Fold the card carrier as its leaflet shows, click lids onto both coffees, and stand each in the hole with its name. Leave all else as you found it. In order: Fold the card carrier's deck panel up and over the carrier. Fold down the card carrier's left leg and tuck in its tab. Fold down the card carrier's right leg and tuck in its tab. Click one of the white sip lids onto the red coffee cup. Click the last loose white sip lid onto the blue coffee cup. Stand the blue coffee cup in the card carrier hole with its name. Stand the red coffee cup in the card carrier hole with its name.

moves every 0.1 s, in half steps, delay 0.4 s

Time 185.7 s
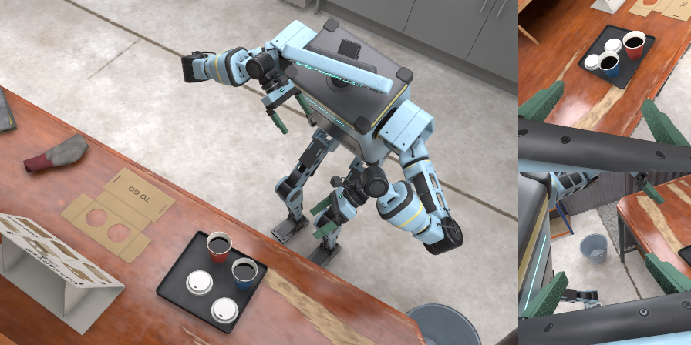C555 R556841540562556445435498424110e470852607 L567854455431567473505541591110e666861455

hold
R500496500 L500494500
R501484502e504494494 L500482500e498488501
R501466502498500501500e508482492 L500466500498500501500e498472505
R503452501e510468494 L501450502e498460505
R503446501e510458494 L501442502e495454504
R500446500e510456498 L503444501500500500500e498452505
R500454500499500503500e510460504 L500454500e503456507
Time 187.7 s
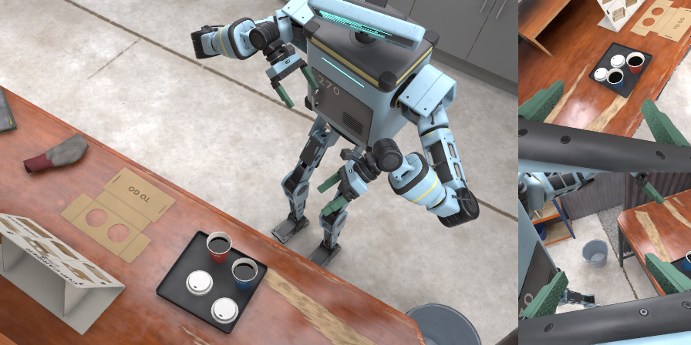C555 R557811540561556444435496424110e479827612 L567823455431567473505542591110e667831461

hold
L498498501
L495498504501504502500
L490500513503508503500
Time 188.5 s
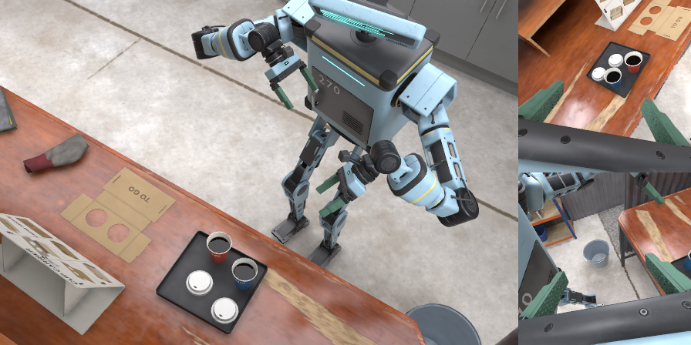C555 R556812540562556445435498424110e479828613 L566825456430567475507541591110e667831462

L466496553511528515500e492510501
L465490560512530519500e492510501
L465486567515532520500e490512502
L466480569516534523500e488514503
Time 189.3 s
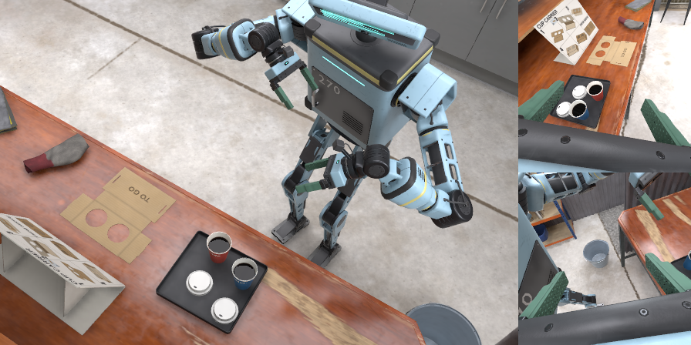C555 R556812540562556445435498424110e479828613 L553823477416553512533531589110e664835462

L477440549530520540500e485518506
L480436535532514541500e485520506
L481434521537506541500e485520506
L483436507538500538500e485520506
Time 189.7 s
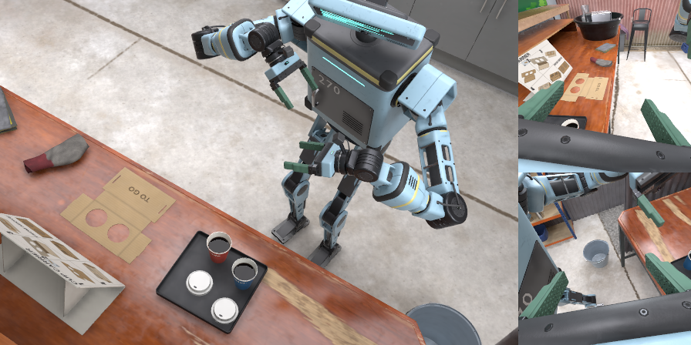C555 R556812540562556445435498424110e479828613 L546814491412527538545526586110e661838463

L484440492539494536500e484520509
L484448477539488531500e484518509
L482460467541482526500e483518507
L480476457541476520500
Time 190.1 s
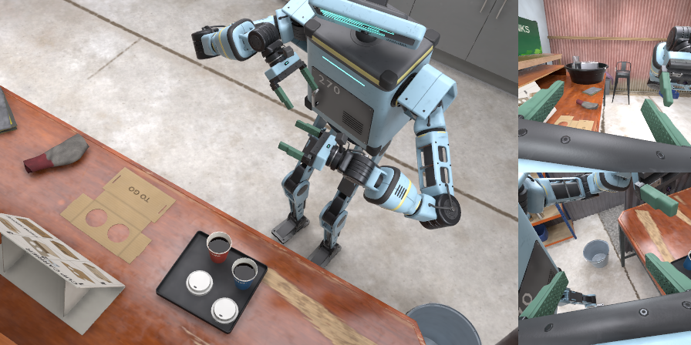C555 R556812540562556445435498424110e479828613 L542801497412490547545517588110e658841464

L477492451540472512500e485514506
L478508448538470503500e487508505
L476528449536470493500e487508505
L474548453534468483500e486508504
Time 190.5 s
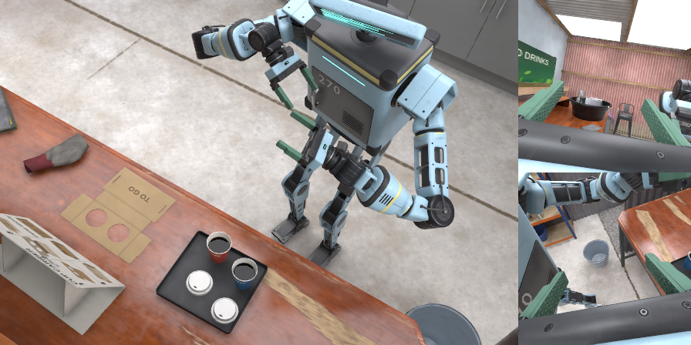C555 R556812540562556445435498424110e479828613 L538791491413459529533499595110e655845465

L477562460532468478500e486506504
L480578467529470471500e488506503
L484590477524474464500e488504503
L489600485520478459500e489502500
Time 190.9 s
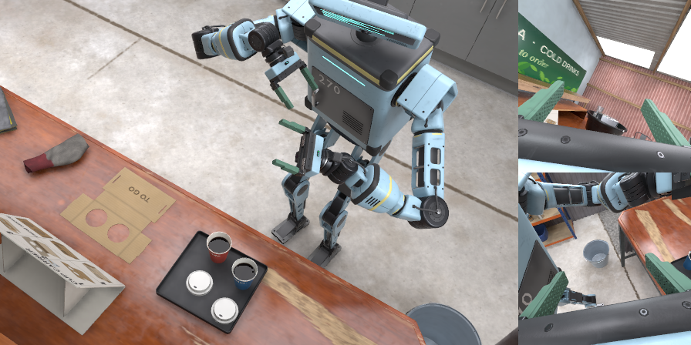C555 R556812540562556445435498424110e479828613 L533794480410456497510472595110e652848467

L497608493517480454500e489502500
L503612503514482451500e488502503
L511610511511486450500e488502503
L518608516509492449500e490502502
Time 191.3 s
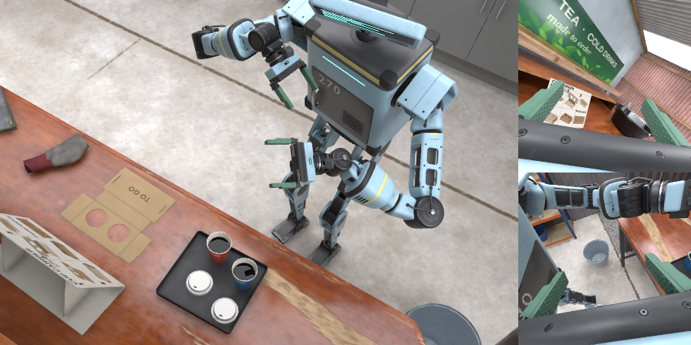C555 R556812540562556445435498424110e479828613 L529812474406482471482455587110e649849467

L526606521508496447500e490502502
L532594525505498450500e489500500
L538586528504500453500e490502502
L540580529502502454500e490502502
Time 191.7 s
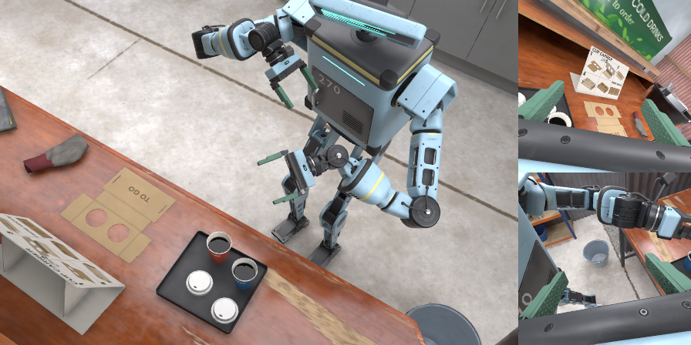C555 R556812540562556445435498424110e479828613 L531837475410519460456459579110e647850468

L540566529501504456500e492500501
L541558526501506461500e492500501
L538548523501506467500e494502500
L536542519500506470500e494502500
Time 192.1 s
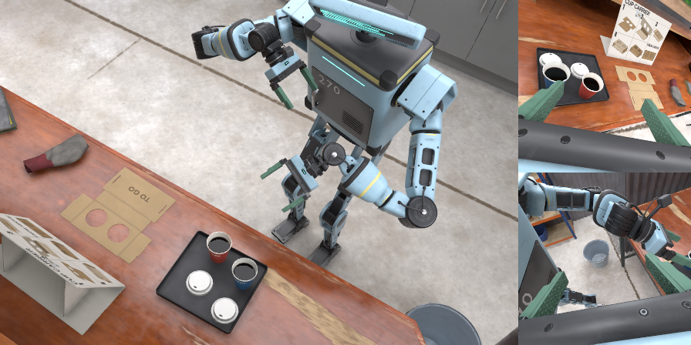C555 R556812540562556445435498424110e479828613 L538857481424552460442475578110e645851468

L530532515500506474500
L525524513500504480500
L517518510499502487500
L511510506499502492500
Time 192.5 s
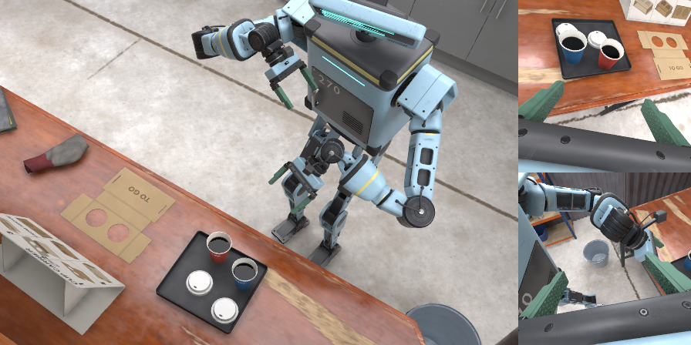C555 R556812540562556445435498424110e479828613 L547869486440571464441491581110e644851469

L505504502500502496500
hold
hold
hold
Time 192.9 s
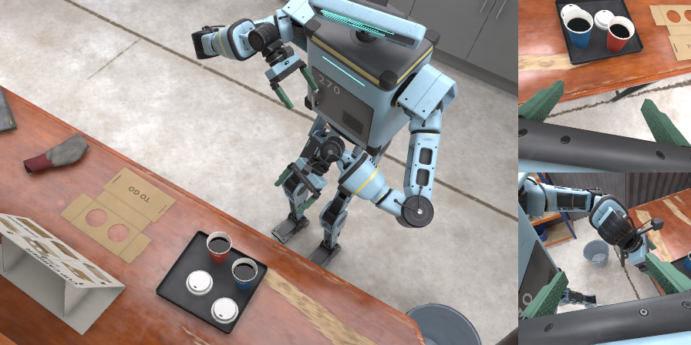C555 R556812540562556445435498424110e479828613 L552874489448578465443499582110e643851469

hold
R504498500499498498500
R511494500498496494500
R518490501498492490500e503504497
R524486501498488486500e503504497
R529480501496484480500e502506495
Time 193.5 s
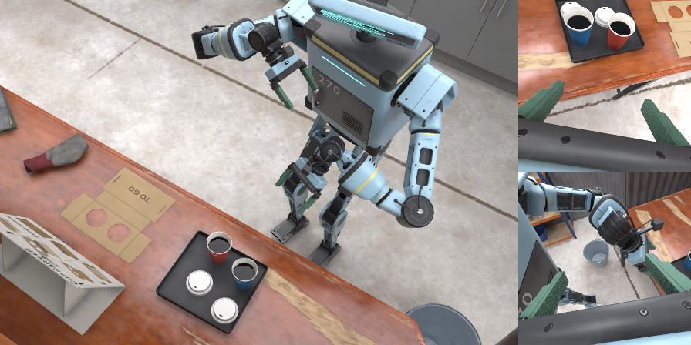C555 R556812540562556445435498424110e479828613 L552874489449579465444500583110e643851468

R531474502494482476500e503512492
R533466501493482473500e505514491
R532456499492482466500e507514491
R531452496492482460500e509518490
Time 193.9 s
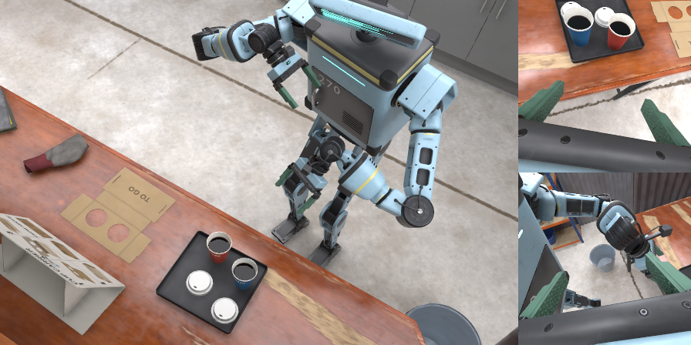C555 R560810540569551448439501421110e480829612 L552874489449579465444500583110e643850469

R525444492490484456500e508522488
R516434487491488452500e510520487
R503432477491494447500e512524486
R491430467492498445500e512526486
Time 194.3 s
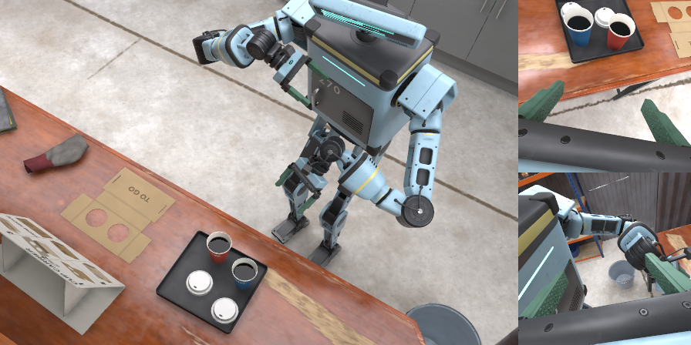C555 R567802540584532456451509413110e481831610 L552874489449579465444500583110e643850468

R475432456495504441500e513526486
R459436444499512440500e515528485
R444450428505520439500e517530484
R429468415510526442500e518530486
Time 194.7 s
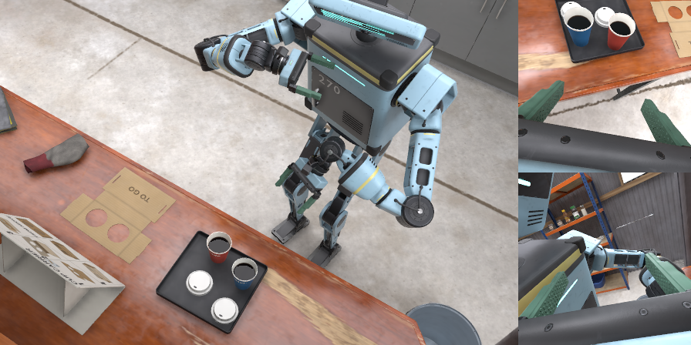C555 R570789537593498463464518408110e483836607 L552874489449579465444500583110e643851468

R420490402518532445500e520530485
R413520391526536448500e522532484
R411550386535538455500
R413578387543540462500
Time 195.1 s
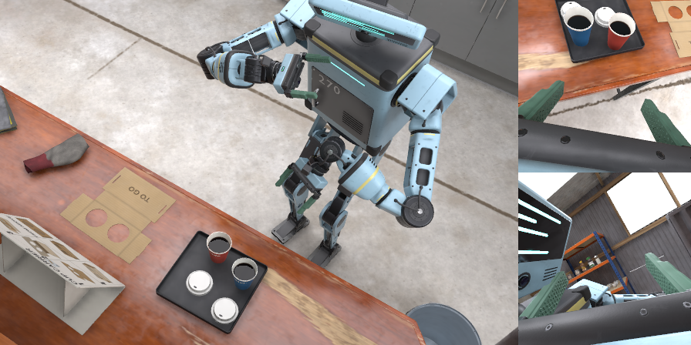C555 R562776525580459456467533411110e486841604 L553874489449579465444500583110e643851468

R418600393549542471500e519524488
R426618405553540482500e516518487
R433626422556536494500e511508489
R438628439558534504500e504500490
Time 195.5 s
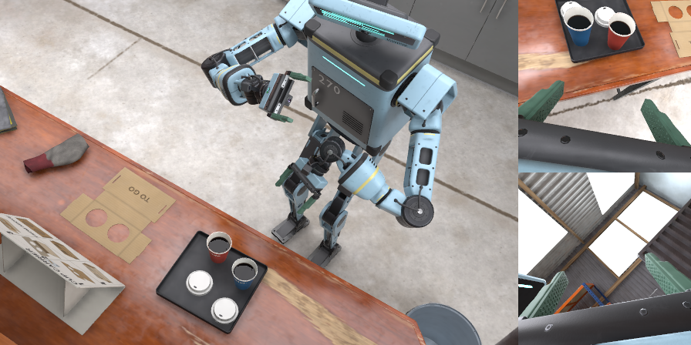C555 R544779502546446430464561430110e490847601 L553874489449579465444500583110e643851468

R439622458559532512500e501492491
R442620475559528516500e496488491
R447614492558522519500e494486492
R450612506558518519500e494488492
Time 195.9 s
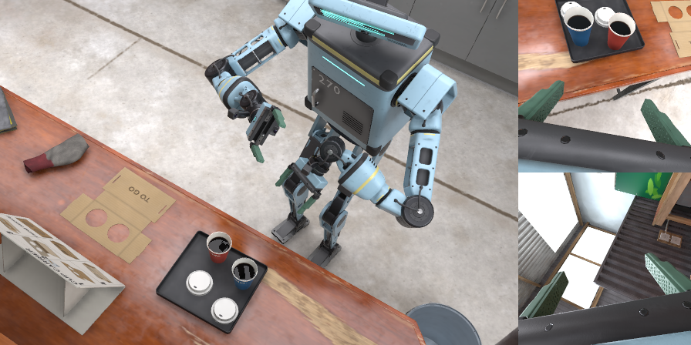C555 R528804481516474405459586470110e493851598 L553874489449579465444500583110e643851468

R456606519560512518500e496484491
R462600529560508518500e496484491
R470590537557504517500e496486491
R476586545556500515500e499488492
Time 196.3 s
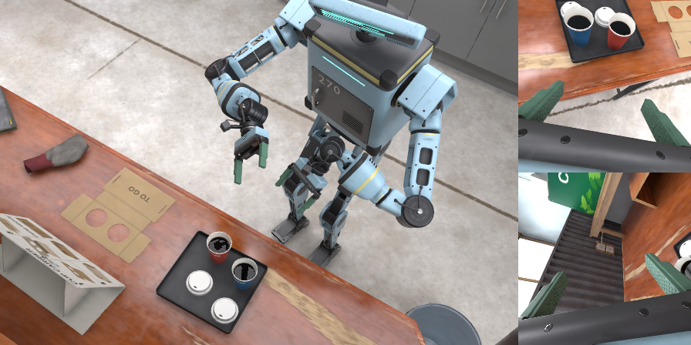C555 R516830475496517402447583517110e493849596 L553874489449579465444500583110e643851468

R479572548554496514500e499488492
R483562553550494511500e497486493
R486558556549492508500e498490494
R488544553544492507500e498490494
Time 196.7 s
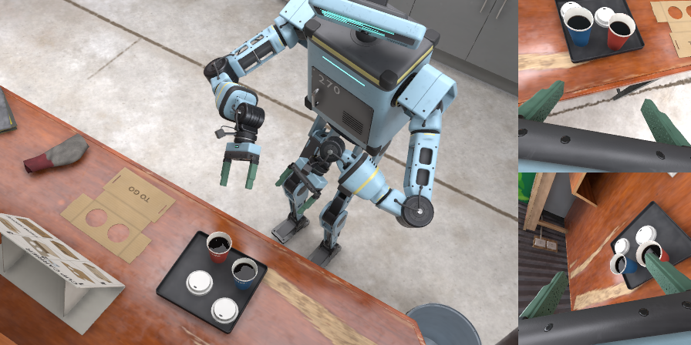C555 R508852481485556419439559552110e492846595 L552874489449579465444500583110e643851468

R490534550540492507500e500490494
R493530546535492505500e498494494
R496522541529492503500e498494496
R496520536527492502500e498496496
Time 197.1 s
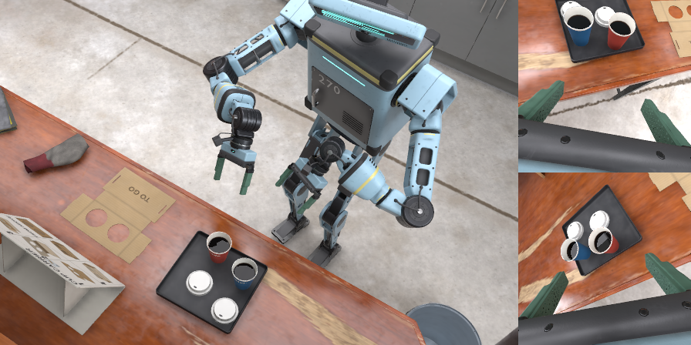C555 R504866493483581444431531566110e492844594 L553874489449579465444500583110e643851469

R497510529522492501500e500492496
R499510524518494501500e500496496
R498504516511498500500
R499504509506498500500
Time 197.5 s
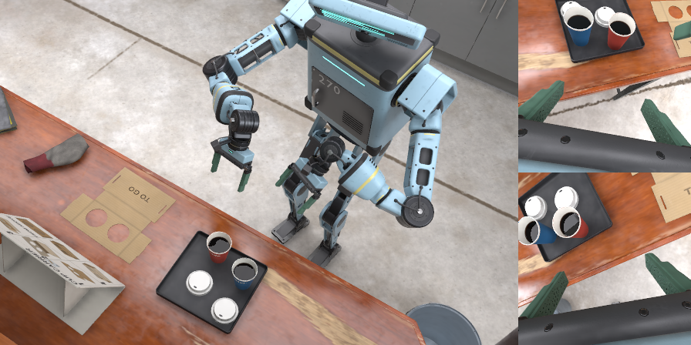C555 R502873503482592466426510567110e491843593 L553874489449579465444500583110e643851468

R500500504
hold
hold
hold
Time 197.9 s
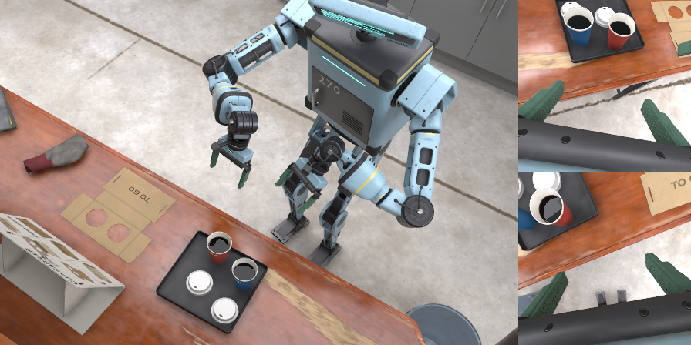C555 R502875508482596478423501564110e491842592 L553874489449579465444500583110e643851468

E494500
E477502
E458504
E452504
E465503
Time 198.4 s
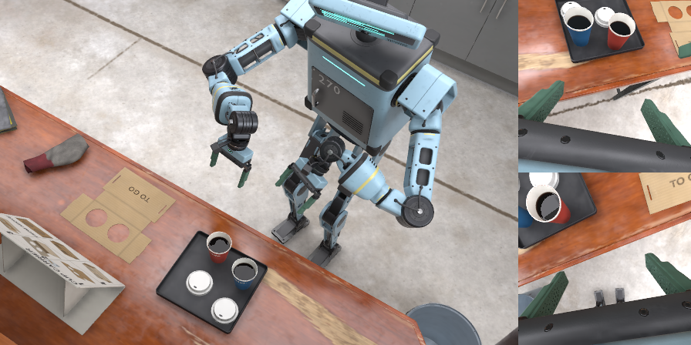C555 R502875509482596478423500564110e491841592 L552874489449579465444500583110e643851468

hold
hold
hold
hold
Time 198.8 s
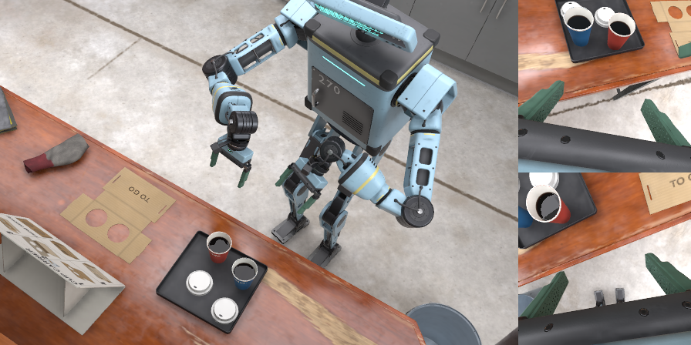C555 R502875509482596478423500564110e491841592 L552874489449579465444500583110e643851468

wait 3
B501498500
B503495501
B506492502
B508489503
B510485504
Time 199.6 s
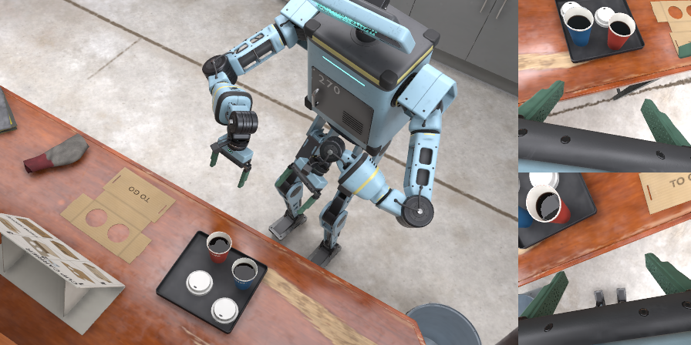C555 R502875509482596478423500564110e491841592 L552874489449579465444500583110e643851468

B512482505
B513479505
B515477506
B517474506
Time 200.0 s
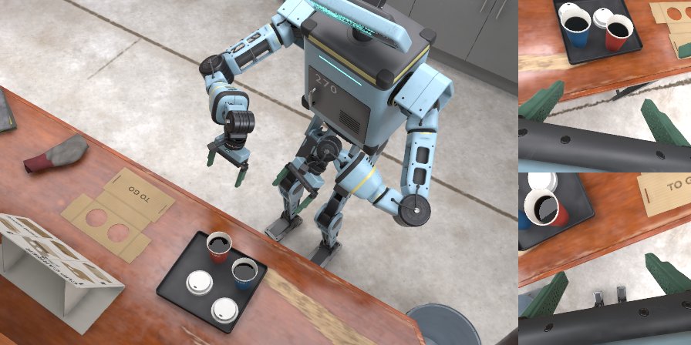C555 R499875509483596478422500563110e487841592 L549874489449579465443500582110e640851469

B519472507
B521470508
B522468508
B523466508
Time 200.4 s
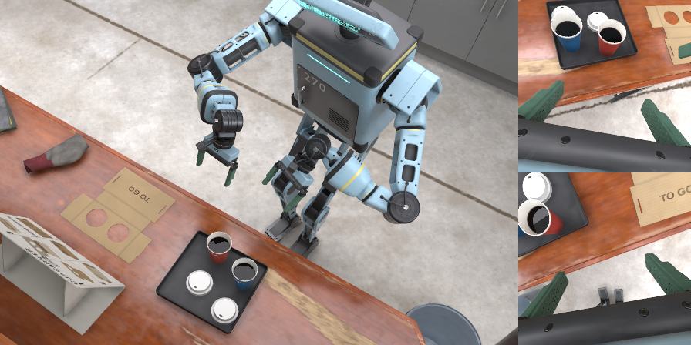C555 R490875509483596478421500562110e477841592 L541874490450579464442500581110e631851472

B524464509
B525463510
B525463510
B526461510
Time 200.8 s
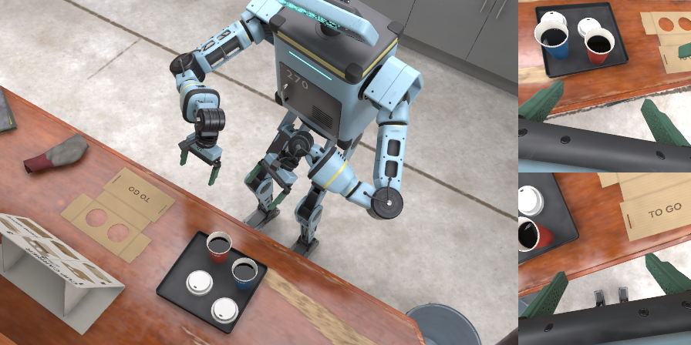C555 R476875509483596478420500560110e462841592 L527874491450579463440500580110e619851475

B526461509
B526461509
B526461510
B526461510
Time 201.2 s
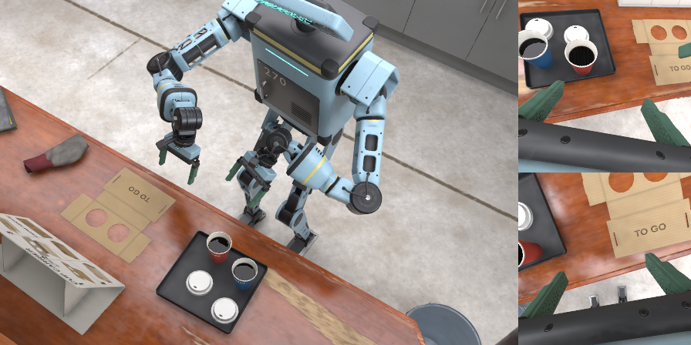C555 R459875509484596477418500558110e443841591 L511874492452579462438500578110e603851478

B526462510
B525463509
B524465509
B523466509
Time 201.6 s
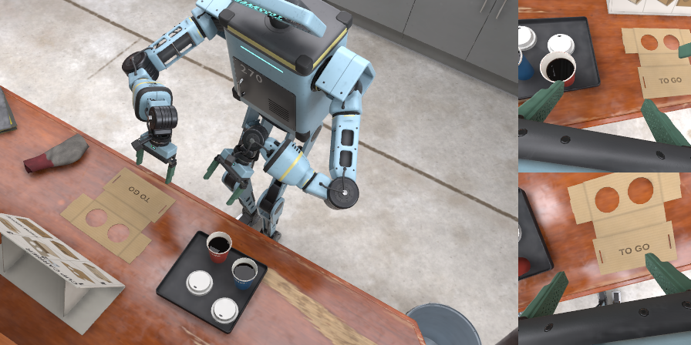C555 R441875508485596477417500555110e422841589 L494874493453579460436500577110e586851482

B522467508
B521469508
B519471507
B517474507
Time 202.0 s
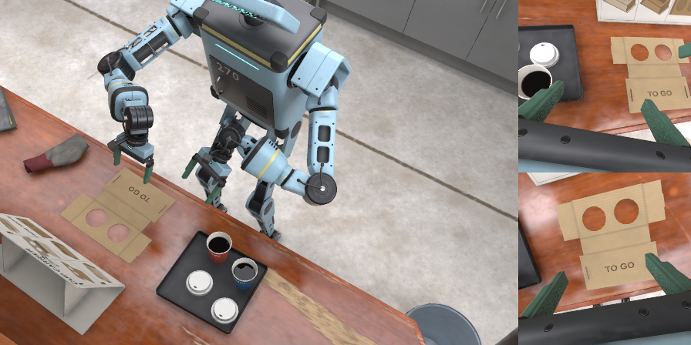C555 R424875506485596476415500553110e403841587 L477874493454579459434500575110e570851484

B516476506
B514479505
B512481504
B511484504
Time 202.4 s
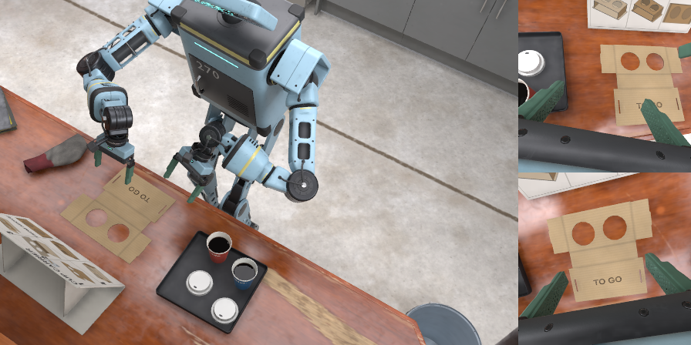C555 R410875504486596476414500551110e387841585 L463874492455579458432500573110e556851486

B509488504
B506491503
B504494501
hold
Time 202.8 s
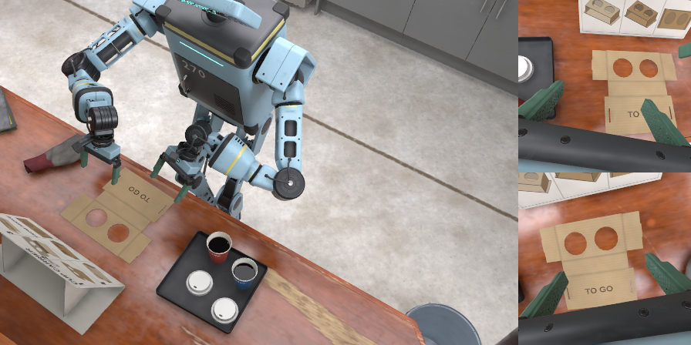C555 R400875503486596476413500550110e376841584 L454874492456579457431500572110e547851487

hold
hold
hold
hold
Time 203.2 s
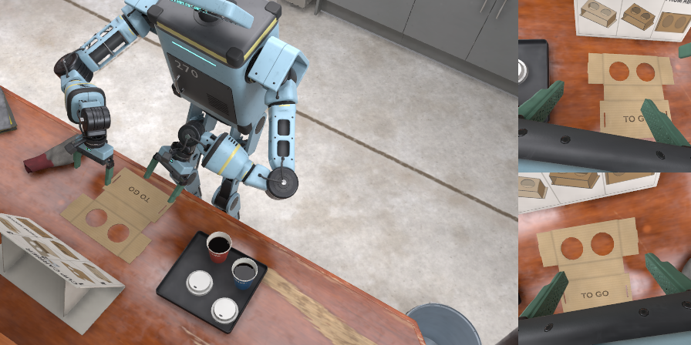C555 R396875502487596476413500549110e371841582 L450874491456579457430500571110e542851488

hold
R510540483500502500492 L494532520495500504476
R519578463500504500484 L490564542491500509460
R523598457502506499500 L488580551491500510460
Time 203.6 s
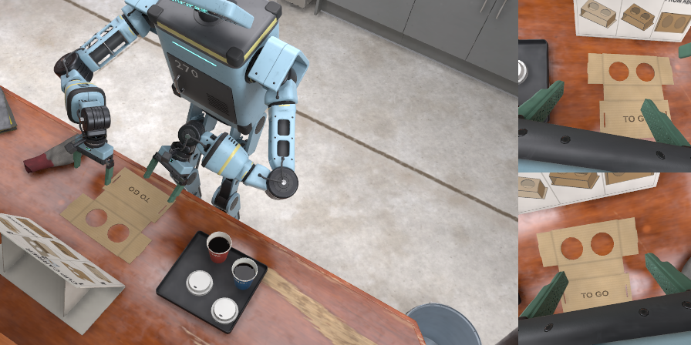C555 R396875502487596476413500549110e371841582 L450874492456579457430500571110e542851487

R520592456500506500491 L487574550490500511460
R521594458498506501500 L487576550489500509460
R522594460498504501494 L487576550489500509460
R519588463500504500500 L489576549490500511462
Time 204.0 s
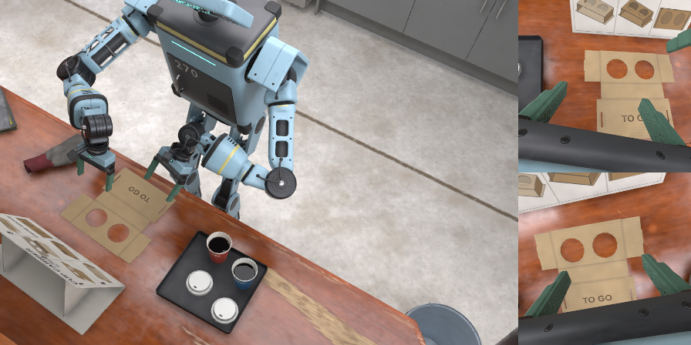C555 R398883499486596476414500550095e374845580 L449881496454576455430500571094e542855490

R514582472500504500500 L489576549491500510463
R508568483 L489568540492500508500
R504556494 L493562529494500505500
R499532498 L497556517497500503500
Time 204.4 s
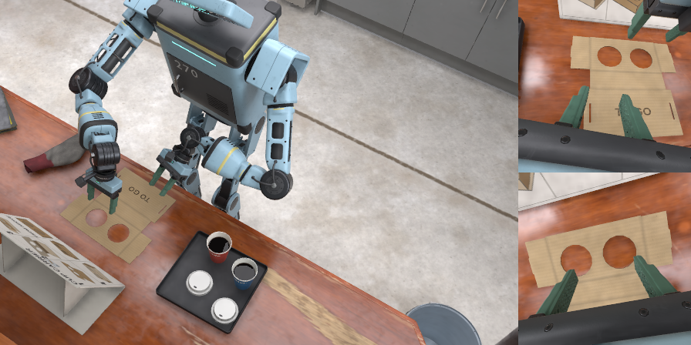C555 R402903490485596477416500554080e385851575 L446897506449569449430501571037e541866499

L499548507
L501528502
hold
hold
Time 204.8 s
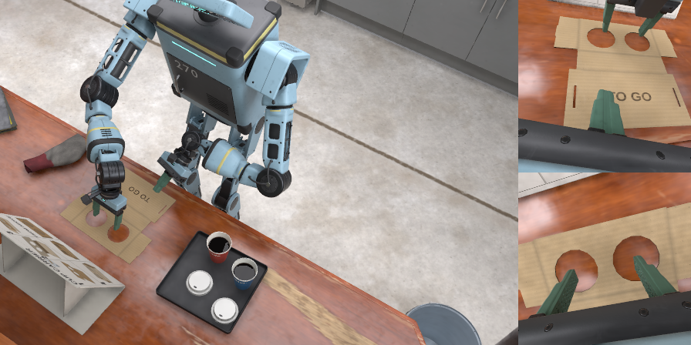C555 R405918486485596478417500555080e393855572 L443912515445562445430500571000e540874508

hold
R502510499 L499504498
R502526499 L500510496
R503532501 L500514496
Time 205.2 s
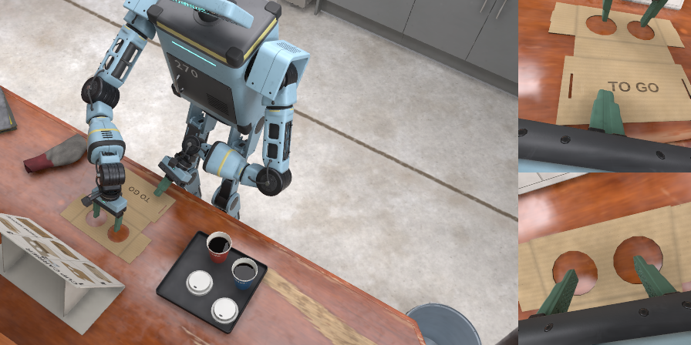C555 R405920486485596477417500555080e393855572 L443919516444562444429500571000e540876510

R500522500 L501514497
R500520500 L500516500
R500522500 L500518500500500500500
L502520499
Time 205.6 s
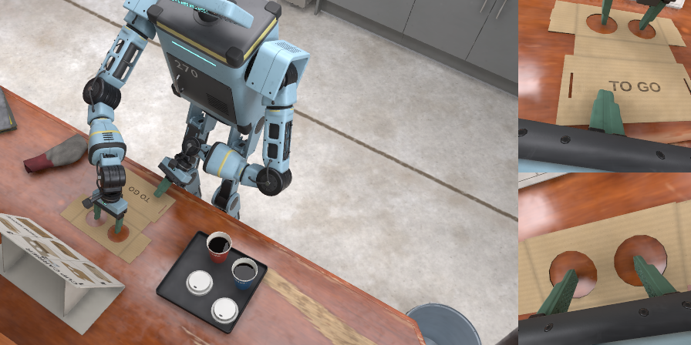C555 R405923486485596477417500555080e394856571 L443920515444562445430500571000e541876510

R500524500
R500522500 L503522497
hold
R500520500 L503520497
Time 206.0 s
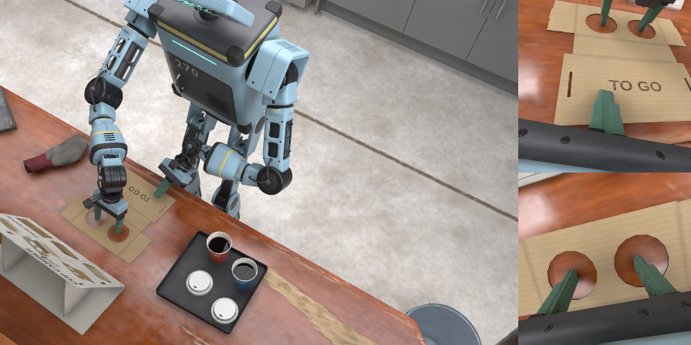C555 R405923486484596477417500555080e395856571 L443921515443560444430500571000e541876510

hold
R500518500
L505518496
hold
hold
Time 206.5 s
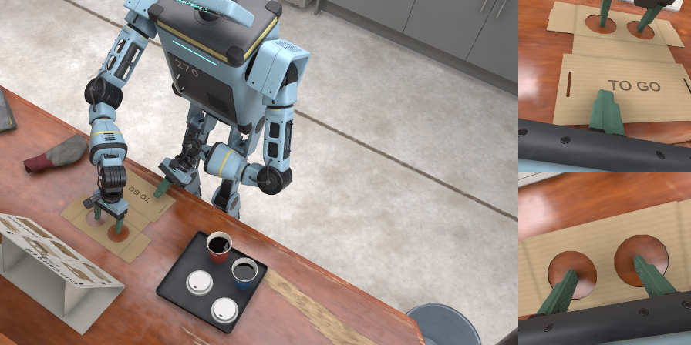C555 R405923486484596477417500555080e395856571 L443921516443559443430499571000e541876511

hold
R500512500
R500506500502500499496
hold
R500504500500500500496
R498504501500500500496 L504520498
hold
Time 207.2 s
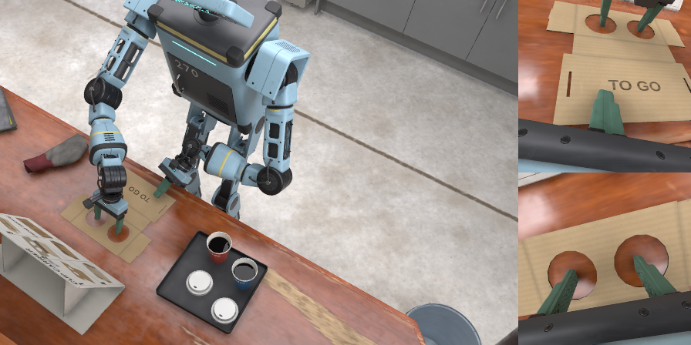C555 R405923486484596477417500555080e395856571 L443921516443560444430499571000e541877511

R500504500500500500496
hold
R500504500500500500496
L504522500
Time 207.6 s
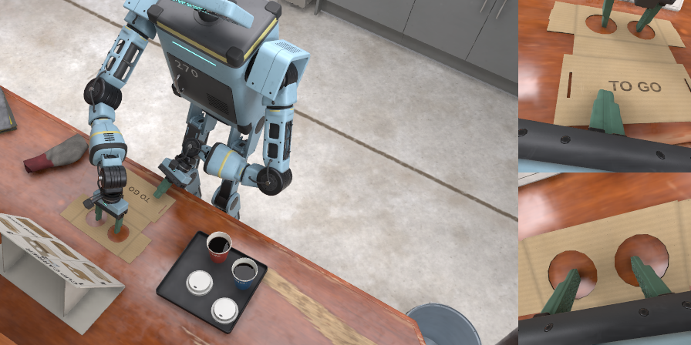C555 R405923486485596477417500555073e395856571 L443921515443559444430500571000e541877511

R500504500502500499496
hold
R499504498500500500496
R497504499500500500500
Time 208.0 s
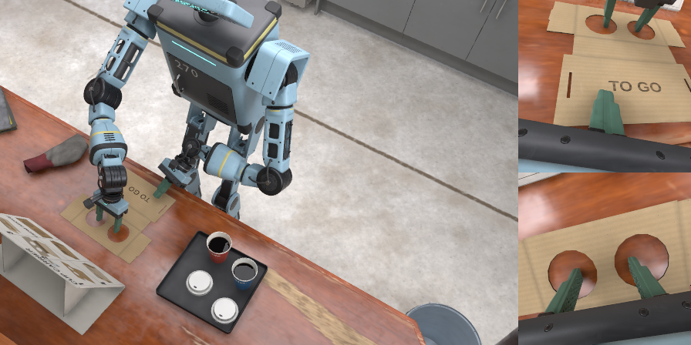C555 R405923486484596477417500555066e395856572 L443921515443559444430500571000e541877511

R499504498500500500496
hold
R499504498500500500496
hold
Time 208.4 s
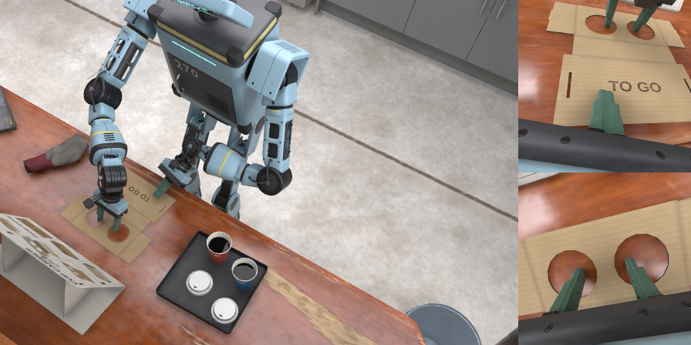C555 R405923486484596477417500556058e395856571 L443921515443559443430499571000e541877511

R497504499502500499496
hold
R499504498500500500496
hold
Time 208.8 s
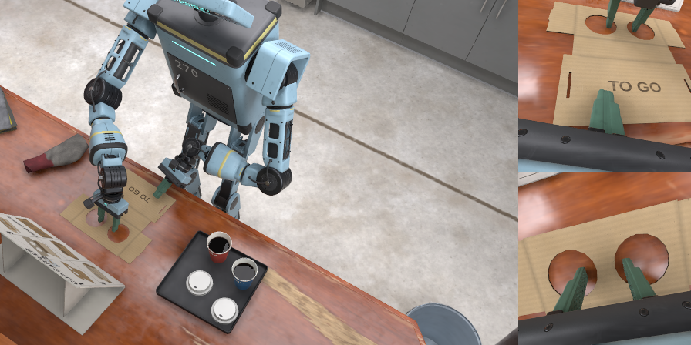C555 R405923486484596477417500556051e395856571 L443921515443559443430499571000e541877511

R499504498500500500496
hold
R498504501500500500496 L505522498
hold
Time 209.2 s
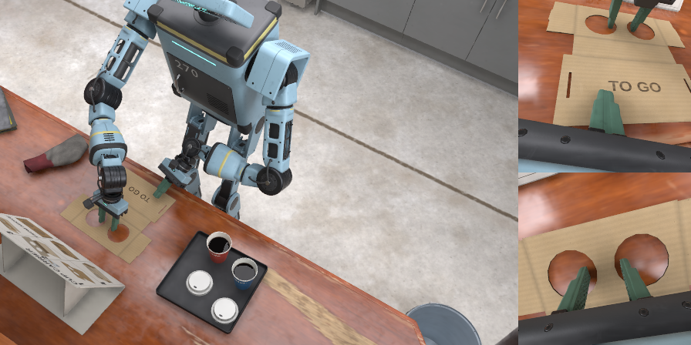C555 R405923486485596477417500556044e395856571 L443921515443559443430499571000e541877511

R497504499500500500496
hold
R499504498500500500496
hold
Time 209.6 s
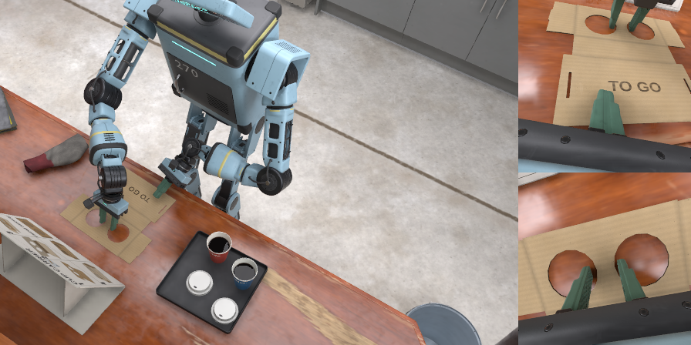C555 R405923486485596477417500555036e395856571 L443921515442559444430499571000e541877511

R499504498500500500496
hold
R499506498500500500496
R499508498
